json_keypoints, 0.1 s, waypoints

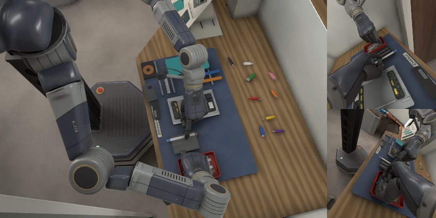R 389 -438 28, -9 -1 -100, -14 99 0, 11, tips 17 30 107, 17 68 108, 6 44 73, -10 40 64, -21 39 57. L 402 -262 20, -14 -10 -98, -17 98 -8, 0, tips 33 -78 95, 29 -110 122, 5 -40 64, -10 -37 59, -22 -37 54. Base. Camera 342 -577 920, -2 37 -93, 100 -5 -4
{"right": {"points": [398.9, -436.5, 147.8, 390.8, -453.6, 28.2, 386.5, -422.7, 28.2], "thumb": [17.2, 29.5, 106.7], "index": [17.1, 68.0, 107.7], "middle": [6.0, 43.6, 72.7], "ring": [-9.6, 40.1, 64.4], "little": [-21.2, 38.7, 57.4]}, "left": {"points": [419.6, -249.6, 137.9, 400.7, -251.9, 19.0, 404.1, -271.5, 20.6], "thumb": [32.7, -77.6, 94.7], "index": [28.9, -109.9, 121.6], "middle": [5.3, -40.5, 64.0], "ring": [-9.7, -37.5, 58.8], "little": [-22.3, -37.1, 54.5]}, "base": [0.0, 0.0, 0.000]}

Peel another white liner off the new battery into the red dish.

{"right": {"points": [400.3, -437.0, 159.8, 392.8, -453.9, 40.2, 388.4, -422.5, 40.2], "thumb": [17.2, 29.6, 106.6], "index": [17.0, 66.0, 107.7], "middle": [6.4, 43.8, 74.2], "ring": [-9.6, 40.1, 65.4], "little": [-20.6, 38.9, 58.1]}, "left": {"points": [419.3, -250.1, 131.9, 400.0, -249.7, 13.1, 403.6, -269.4, 14.1], "thumb": [32.7, -77.7, 95.1], "index": [27.6, -102.2, 124.0], "middle": [5.2, -40.6, 64.3], "ring": [-9.7, -37.5, 58.7], "little": [-22.0, -37.2, 55.3]}, "base": [-0.3, -0.1, 0.000]}
